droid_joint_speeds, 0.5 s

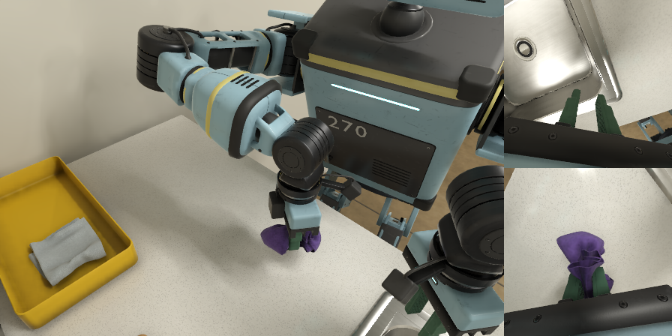R joints 126 17 -101 111 -81 78 137, 394 -14 974, 1 0 -100, 70 71 1, 13. L joints 133 48 -103 116 -77 86 20, 440 214 1023, 0 0 -100, -71 -70 0, 26. Torso joints 435. Base. Camera 746 160 1463, -61 -47 -64, -60 80 0

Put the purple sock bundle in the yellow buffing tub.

[0.12, 0.48, 0.03, 0.00, 0.12, 0.16, -0.47, 0.94, 0.01, 0.00, 0.00, 0.00, 0.00, 0.00, 0.00, 0.76, -0.002, 0.000, 0.000, 0.000]
